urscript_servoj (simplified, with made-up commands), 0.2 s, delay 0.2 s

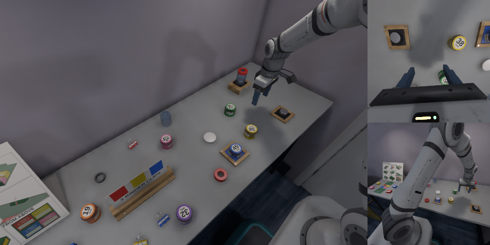R joints 39 37 98 0 45 -38, 496 -349 121, 0 0 -100, 0 100 0, 74. Torso joints 530. Camera 256 294 666, 50 -42 -75, -67 -74 -3
servoj([0.6729, 0.6405, 1.7128, -0.0058, 0.7885, -0.6687])
rq_move(83)
set_torso([0.530])

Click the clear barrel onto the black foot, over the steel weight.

servoj([0.4876, 0.6560, 1.6754, 0.0006, 0.8109, -0.4883])
